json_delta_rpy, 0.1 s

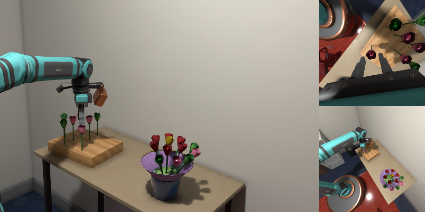R 600 31 200, 0 0 -100, 77 64 0, 39. Base. Camera -539 -761 735, 88 34 -32, 38 -93 6

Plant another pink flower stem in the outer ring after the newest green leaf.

{"arm": {"position": {"x": 0.1, "y": -0.4, "z": -9.0}, "grip": 0.33}}
